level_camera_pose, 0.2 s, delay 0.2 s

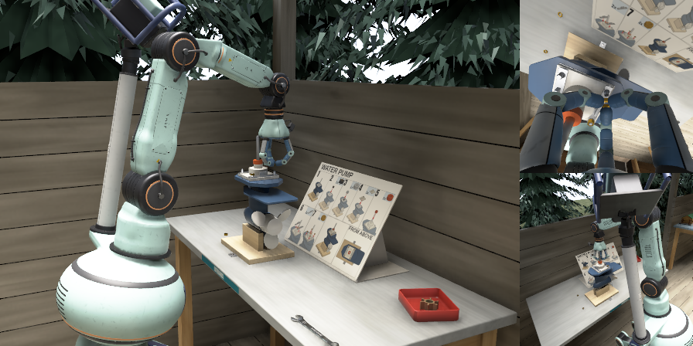R 44 305 1643, 1 100 -1, 35 -1 -94, 8, tips 0 -12 131, 10 6 131, -11 6 131. Base. Camera 1313, 0 20 98, 100 0 0
R511576661501600499535499406008t500500500i500500500m500500500 B500500500

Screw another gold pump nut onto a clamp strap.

R511580661501600499535499406000t500505497i493496495m507496495
